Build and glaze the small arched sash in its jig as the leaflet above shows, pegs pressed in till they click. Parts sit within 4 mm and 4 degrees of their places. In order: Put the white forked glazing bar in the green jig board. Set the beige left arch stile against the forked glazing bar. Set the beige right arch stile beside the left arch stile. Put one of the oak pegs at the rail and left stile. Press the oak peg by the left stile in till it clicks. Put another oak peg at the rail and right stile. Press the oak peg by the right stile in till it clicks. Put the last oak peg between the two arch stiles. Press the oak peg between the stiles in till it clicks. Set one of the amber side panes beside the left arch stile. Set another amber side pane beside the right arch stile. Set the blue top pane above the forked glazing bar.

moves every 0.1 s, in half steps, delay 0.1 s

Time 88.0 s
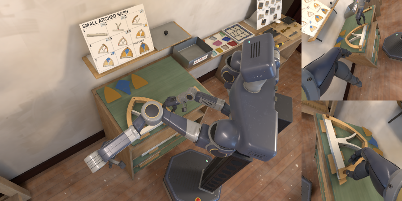C555 R548809444500600500402500518028t515525625i524567626m506567626r490540566l479539559e645762410 L468759343500600500473500404096t515512623i521394624m504394625r487393622l472396602e513691364

R502526499t500504499
R502526499
Rt500505500
Rt500507500
hold
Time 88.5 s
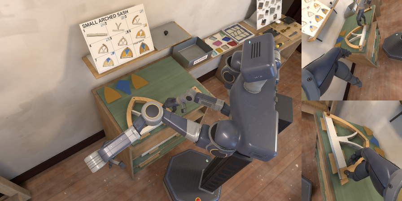C555 R548811444500600500402500518029t515523624i524567626m506567626r490540566l479539559e645762411 L468759343500600500473500404096t515512623i521394624m504394625r487393622l472396602e513691364

Rt500507499
Rt501508499
hold
Rt501508499
R504500505t501509499
R510478507
R530466519
R565478537t500499500
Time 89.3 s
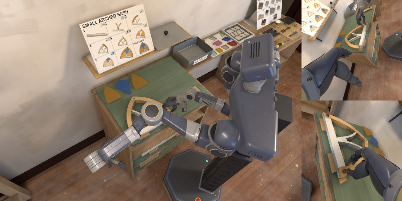C555 R549808445500600500402500518021t516532624i524567626m506567626r490540566l479539559e645762410 L468760343500600500473500404096t515512623i521394624m504394625r487393622l472396602e513691364

R586490547t499495501e527470462
R593494553e521472464
R592498555t500496500
R590500554t500498500
R590498554
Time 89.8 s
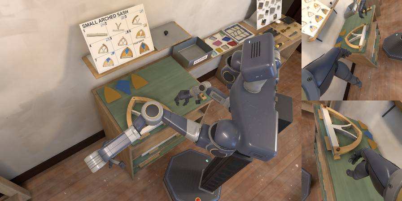C555 R573806458499600500402499518025t515527625i524567626m506567626r490540566l479539559e652755402 L468759343500600500473500404096t515512623i521394624m504394625r487393622l472396602e513691364

R590498554e508496499
R592498553
R592498553
R587500553
R584502550
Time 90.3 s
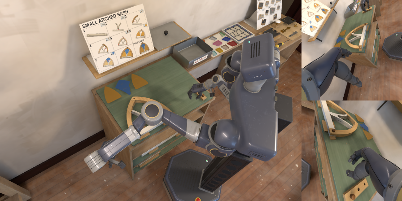C555 R597805473499600500402499518026t515526625i524567626m506567626r490540566l479539559e653754401 L468759343500600500473500404096t515512623i521394624m504394625r487393622l472396602e513691364

R575508546
R565514539
R553516531
R541514523
R529510516
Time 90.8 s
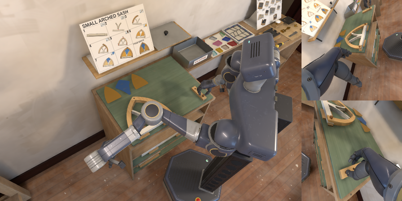C555 R615808484499600500402499518026t515526625i524567626m506567626r490540566l479539559e649759407 L468759343500600500473500404096t515512623i521394624m504394625r487393622l472396602e513691364

hold
hold
hold
hold
hold
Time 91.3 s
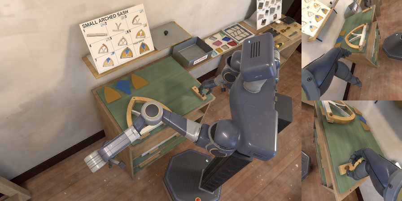C555 R617809485500600500402500518026t515526625i524567626m506567626r490540566l479539559e648760409 L468759343500600500473500404096t515512623i521394624m504394625r487393622l472396602e513691364

R504512498
R504524498
R503526501
R503522501
R502514499
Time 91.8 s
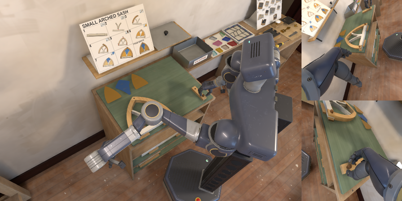C555 R617814486500600500402500518026t515526625i524567626m506567626r490540566l479539559e648760409 L468759343500600500473500404096t515512623i521394624m504394625r487393622l472396602e513691364

hold
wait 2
Rt500506500i500494500m500494500
hold
Rt500506500i500494500m500494500
Rt500505500i500494500m500494500
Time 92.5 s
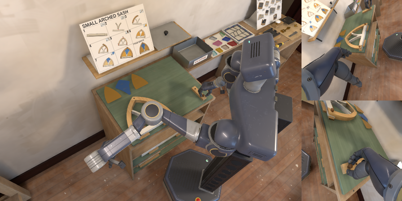C555 R617815485500600500402500518018t515530625i524563626m506563626r490540566l479539559e648760409 L468759343500600500473500404096t515512623i521394624m504394625r487393622l472396602e513691364

Rt500505500i500494500m500494500
Rt500505500i500494500m500494500
Rt500502499m500498499
R502500499t500507498i499497499m500497498r500500499l500500499
Rt501510497i499497498m500495497r500500497l500500497
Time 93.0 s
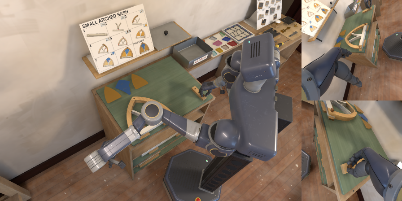C555 R617815485500600500402500518009t515533625i524556626m506558627r490540566l479539559e648760409 L468759343500600500473500404096t515512623i521394624m504394625r487393622l472396602e513691364

hold
Rt500507498i499498499m500497498r500500497l501500497
Rt500506498r500500497l501501498
Rl500501498
Rr500501498
